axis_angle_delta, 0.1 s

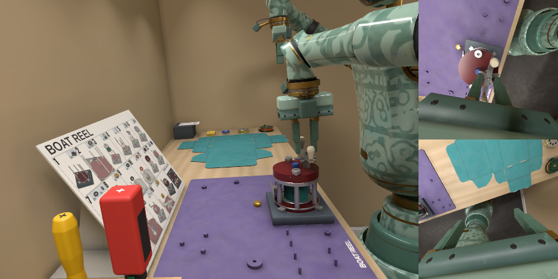R 391 -237 371, 0 0 -100, 0 -100 0, 110. L 364 265 167, -3 -1 -100, -99 -11 3, 25. Base. Camera 446 907 358, 21 -95 -24, -98 -19 -10

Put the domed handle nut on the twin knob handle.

right position: 0.0 0.0 0.0
left position: 0.7 0.0 3.2; rotation: 0.00 0.01 1.00 4.0
base: 0.0 0.0 0.0
